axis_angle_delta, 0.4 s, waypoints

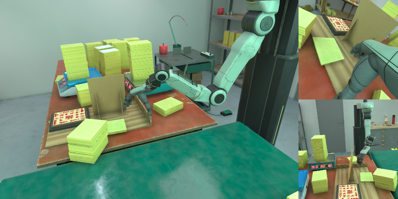R 634 -270 888, 12 1 -99, 37 -93 3, 115, tips 20 -24 141, 27 136 143, 5 136 143, -17 137 139. Base. Camera 1111 614 1439, -48 -76 -44, -83 55 -4

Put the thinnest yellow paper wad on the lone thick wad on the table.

position: 7.7 -2.8 0.2; rotation: -0.04 -0.11 -0.99 26.2; thumb: 0.0 0.1 0.0; index: 0.0 0.0 0.1; middle: 0.0 0.0 0.0; ring: 0.0 -0.1 0.1
base: 0.0 0.0 0.0
